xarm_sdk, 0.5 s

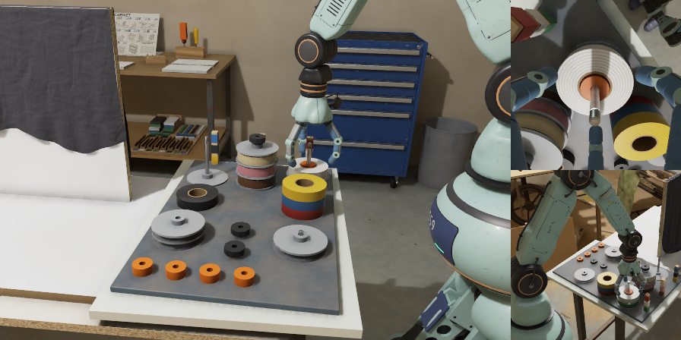R 350 -176 147, 0 0 -100, -27 96 0, 93, tips 0 -53 147, 48 27 147, -48 27 147. Base. Camera 411 840 554, 6 -91 -41, -100 -7 2
arm.set_servo_cartesian([349.7, -176.3, 147.1, 179.9, -0.1, -164.4])
arm.set_gripper_position(554)
arm.move_thumb(0.0, -53.2, 146.7)
arm.move_index(47.6, 27.4, 146.8)
arm.move_middle(-47.5, 27.3, 146.6)
base.move(0.0, 0.0, 0.0)

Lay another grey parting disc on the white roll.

arm.set_servo_cartesian([355.9, -98.1, 202.0, 179.8, -0.2, -164.5])
arm.set_gripper_position(325)
arm.move_thumb(0.0, -35.8, 146.7)
arm.move_index(27.7, 16.2, 146.8)
arm.move_middle(-27.7, 16.1, 146.7)
